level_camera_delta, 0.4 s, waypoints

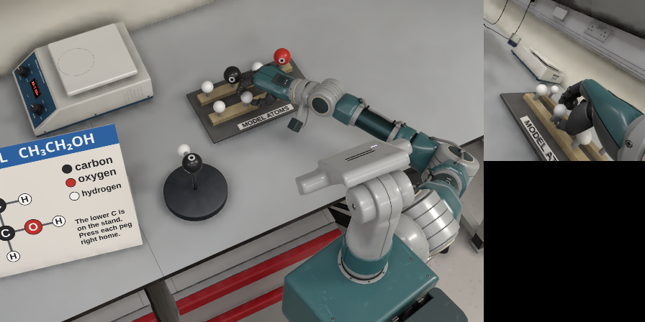R -4 1463 1182, -53 80 28, -69 -60 40, 26, tips 15 23 124, 24 65 126, 7 62 126, -10 41 66, -21 39 59. Camera 1528, -1 83 56, 100 1 0

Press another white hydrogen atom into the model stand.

R500483500500500500483t500507499i500496499m500499499r500500497l501500497
